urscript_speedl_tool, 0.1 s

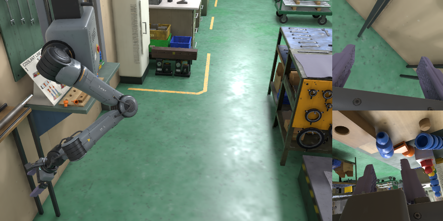R -507 914 1943, 34 74 59, -87 0 49, 39. L -573 973 966, -67 74 0, -35 -32 88, 94. Base. Camera 1791, 0 53 85, 100 1 0

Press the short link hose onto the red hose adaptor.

speedl(in_tool([0.038, -0.004, 0.096, -0.04, 0.11, 0.03]), a=5) # right
rq_move(148) # right
speedl(in_tool([0.000, 0.000, 0.000, 0.00, 0.00, 0.00]), a=5) # left
rq_move(0) # left
set_base([0.000, 0.000, 0.00])
